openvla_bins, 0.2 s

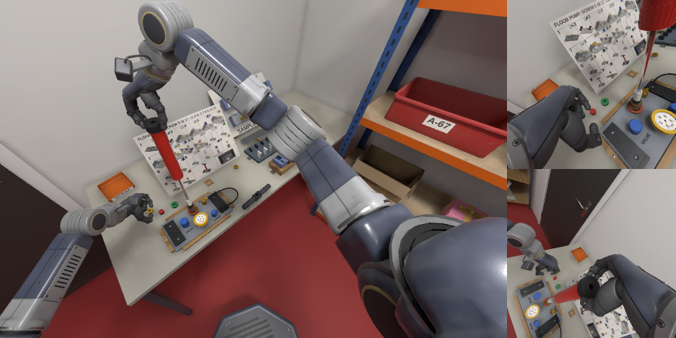R -260 -118 487, 0 67 74, -96 -20 19, 39, tips 15 19 124, 24 72 125, 6 73 125, -10 42 56, -22 41 51. L -372 158 692, 32 55 77, 34 69 -63, 16, tips 17 -25 107, 17 -69 108, 6 -43 74, -10 -40 67, -22 -39 59. Base. Camera 1501, 0 -67 -74

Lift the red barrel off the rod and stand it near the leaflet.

132 102 107 128 128 128 62 128 128 128 128 128 128 128 128 128 128 128 128 128 128 128 153 117 146 128 128 128 43 128 128 128 128 128 128 128 128 128 128 128 128 128 128 128 128 128 128
